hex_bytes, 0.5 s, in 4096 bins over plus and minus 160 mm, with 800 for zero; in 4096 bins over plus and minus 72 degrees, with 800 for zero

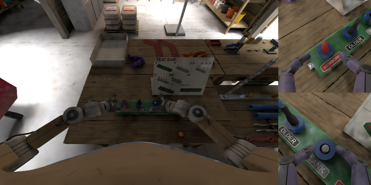R 114 656 331, -41 76 50, 77 0 64, 40, tips 0 -28 146, 0 29 146. L -125 618 311, 37 77 52, 82 0 -58, 64, tips 0 41 146, 0 -40 146. Base. Head 0 57. Camera 738, 0 84 54, 100 0 0

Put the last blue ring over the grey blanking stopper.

800800800800800800CBD8008008008008008007C1802A0B8008008007D4800800800800800800800800800800800
